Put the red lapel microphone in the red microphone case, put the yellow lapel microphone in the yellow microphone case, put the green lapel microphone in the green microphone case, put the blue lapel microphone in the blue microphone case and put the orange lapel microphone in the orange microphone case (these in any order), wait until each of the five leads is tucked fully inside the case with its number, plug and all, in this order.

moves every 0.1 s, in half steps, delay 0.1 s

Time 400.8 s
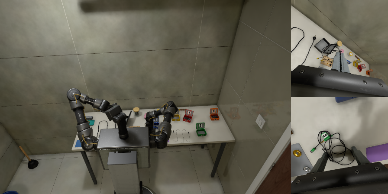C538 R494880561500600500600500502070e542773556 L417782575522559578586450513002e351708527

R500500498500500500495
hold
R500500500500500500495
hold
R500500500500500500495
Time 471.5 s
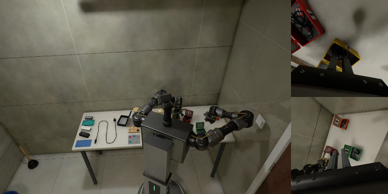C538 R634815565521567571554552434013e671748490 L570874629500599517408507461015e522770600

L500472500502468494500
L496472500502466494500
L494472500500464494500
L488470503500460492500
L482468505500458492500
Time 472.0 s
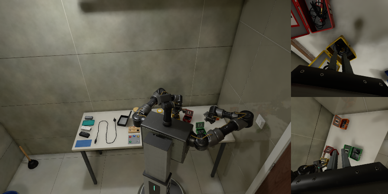C538 R635815565521567571554552434013e671748490 L569867629500598518426512434015e518766602

L480470505500462494500
L482474503500468496500
L490486500500482496500
hold
hold
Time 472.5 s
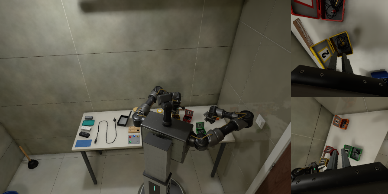C538 R634815565521567571554552434013e672748490 L566862630501598518443515419015e513764605

hold
R500500500500500500537 L496476498502498498500
L488450497504494494500
L478420493507488488500
L463404488511482479535
L451394484516474469500
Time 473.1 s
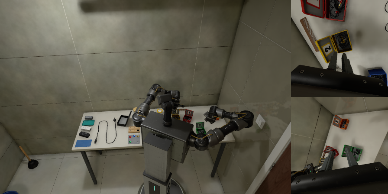C538 R635815565521567571554552434050e672748490 L563850629506597522449522417015e502753608

L437394481520466461500
L427406478520462453500
L423416476517462445500e356468505
L423426474515464443500e364478497
L427434476513466443500
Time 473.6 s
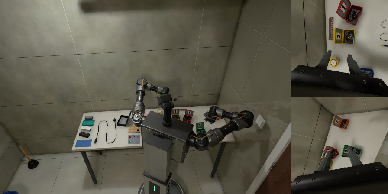C538 R635815565521567571554552434050e672748490 L546825624533584544491549413050e466742611

L439450481510474453500
L455464486506482466500
L478480493503490482500
hold
hold
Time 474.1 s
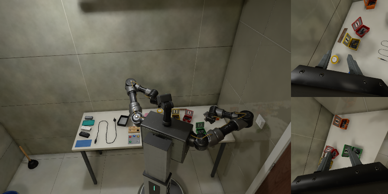C538 R634815565521567571554552434050e672748490 L534814620548567556522552418050e451742609

hold
R485508515496496496460
R470516534490490491460
R453528556481486487460
R439536571475482483472e433478609
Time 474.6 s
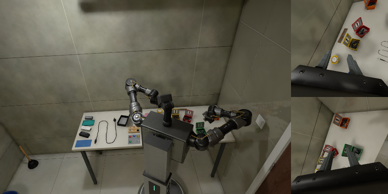C538 R631817569521570568559546434028e666747501 L534814619548567556522553418050e451742609

R432542581471478481500e414472616
R428542588469476482500e407484611
R424544590469474484500
R426546588469472486500
R432558587471472487500
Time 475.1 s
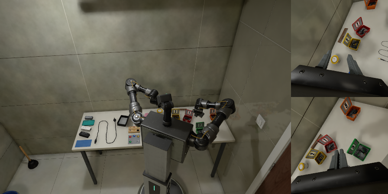C538 R613828591520583552578518440004e643746529 L534815620548567556522552418050e451742609

R442570585475476489500
R458586578480480491500
R475596569486484493500
R495600554492490496500
R506594540
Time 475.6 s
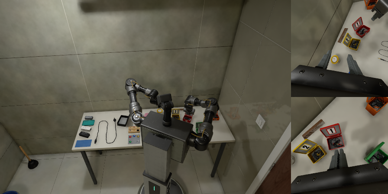C538 R601850612520590538589500454004e622763545 L534815620548567556522552418050e451742609

R511574527
R511554517
R508528508
hold
hold
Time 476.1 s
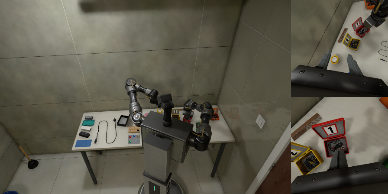C538 R603864618519590538589500454004e619772546 L534815620548567556522552418050e451742609

hold
hold
R500500500
R500508506494500502500
R503520516484500507500
R503530520479500511500
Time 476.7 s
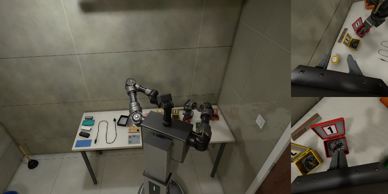C538 R603865618518592535589500454004e616774547 L534815620548567556522552418050e451742609

R503532520480500509500
R503530514488500507500
R504528508494500504500
R506526504496500502500
R506524504
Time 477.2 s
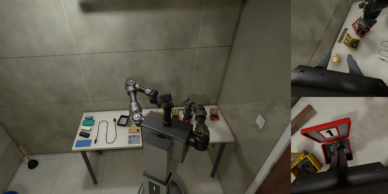C538 R604873622512597523589500454004e604783550 L534815620548567556522552418050e451742609

R504518504
R502508502500500500497
R500502502
hold
R500492500502500500505
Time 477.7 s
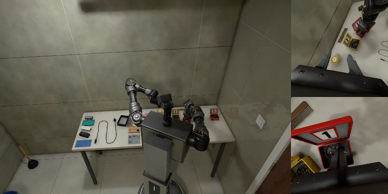C538 R605876623512597523589500454000e601786550 L534815620548567556522552418050e451742609

R500478498502500498500
R500468498502500498500
R498466494504500498500
R495466488508500496500
R491466480514500493500
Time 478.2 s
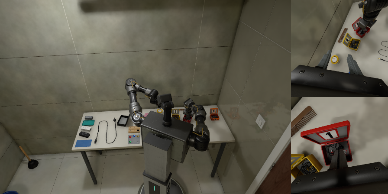C538 R604870622513596525589500454003e609778549 L534815620548567556522552418050e451742609

R489468477518500491500
R489472477518500491500
R491482480512500495500
R494490490506500498500
hold
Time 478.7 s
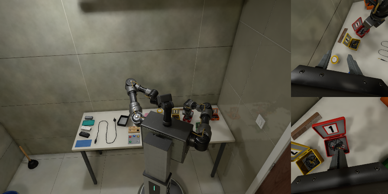C538 R602863617519591538589500454003e619772546 L534815620548567556522552418050e451742609

hold
hold
hold
hold
R502502500
hold
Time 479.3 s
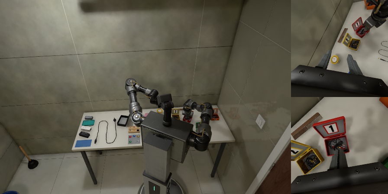C538 R602863617519591538589500454003e619772546 L534815620548567556522552418050e451742609

hold
hold
R504478494502500500500
R509456486
R517432475506500500500
R522418465508498500540
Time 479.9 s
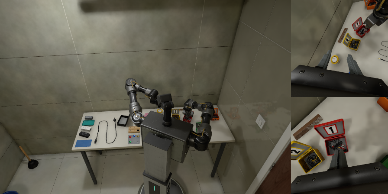C538 R603858615520590539589500454003e625767544 L534815620548567556522552418050e451742609

R532408452510498500540
R539406440512500499540e573426446
R548414426516500497536e581432434
R552426417518498497500e584444424
R558438411520498497500e586460416
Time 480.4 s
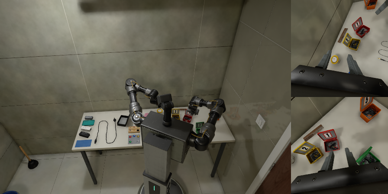C538 R613835600520584550590505456044e644750529 L534815620548567556522552418050e451742609

R559446407520498499500e582466408
R561450405520498499500
R559450407520498497500
R554454415520500497500
R548460424516500497500
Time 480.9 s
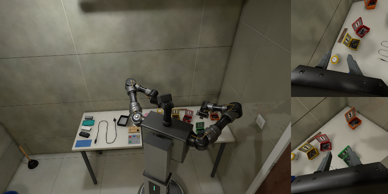C538 R627821576521573565591511459050e664744503 L534815620548567556522552418050e451742609

R539470442512500497500
R528478459508500500500
R513490479504500500500
R504498494
hold
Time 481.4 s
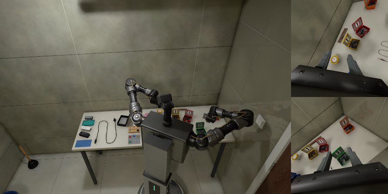C538 R635815564521567571591514460050e671744489 L534814619548567556522552418050e451742609

R500500500500500500500
hold
hold
hold
hold
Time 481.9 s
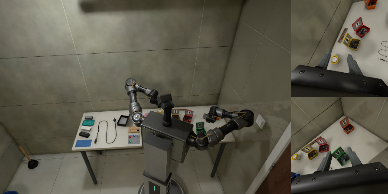C538 R635815564521567571591514460050e671745489 L534815620548567556522552418050e451742609

hold
hold
hold
hold
hold
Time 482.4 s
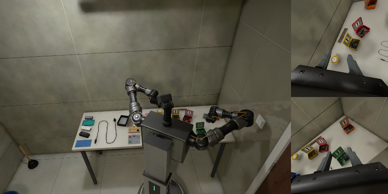C538 R635815564521567571591514460050e671745489 L534815620548567556522552418050e451742609

hold
hold
hold
hold
hold
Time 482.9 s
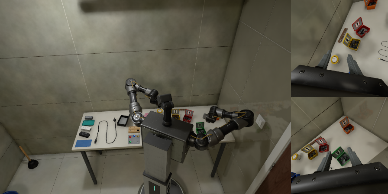C538 R635815564521567571591514460050e671745489 L534815620548567556522552418050e451742609

done
